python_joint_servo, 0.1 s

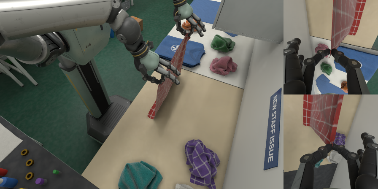R joints 141 31 -118 119 -59 14 160, 533 -92 1128, 41 14 -90, 85 29 43, 0, tips 0 -5 142, 23 78 145, 0 6 145, -23 77 145. L joints 147 52 -124 123 -73 12 155, 528 273 1126, 42 -1 -91, -91 2 -42, 0, tips 0 9 146, 23 -78 145, 0 -7 147, -23 -77 145. Torso joints 707. Base. Camera 689 -464 1592, -32 49 -81, 87 49 -4
right.servo_j([2.468, 0.535, -2.054, 2.083, -1.034, 0.244, 2.800])
right.gripper.move(0.000)
right.move_thumb(0.000, -0.005, 0.142)
right.move_index(0.023, 0.078, 0.145)
right.move_middle(0.000, 0.006, 0.145)
right.move_ring(-0.023, 0.077, 0.145)
left.servo_j([2.558, 0.911, -2.168, 2.138, -1.267, 0.203, 2.710])
left.gripper.move(0.000)
left.move_thumb(0.000, 0.009, 0.146)
left.move_index(0.023, -0.078, 0.145)
left.move_middle(0.000, -0.007, 0.147)
left.move_ring(-0.023, -0.077, 0.145)
torso.move(0.707)
base.move(0.000, 0.000, 0.000)

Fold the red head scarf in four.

right.servo_j([2.443, 0.531, -2.083, 2.080, -0.999, 0.166, 2.790])
right.move_thumb(0.000, 0.012, 0.133)
right.move_middle(0.000, -0.023, 0.125)
left.servo_j([2.520, 0.920, -2.180, 2.134, -1.222, 0.126, 2.686])
left.move_thumb(0.000, -0.018, 0.131)
left.move_middle(0.000, 0.031, 0.122)
left.move_ring(-0.023, -0.078, 0.145)
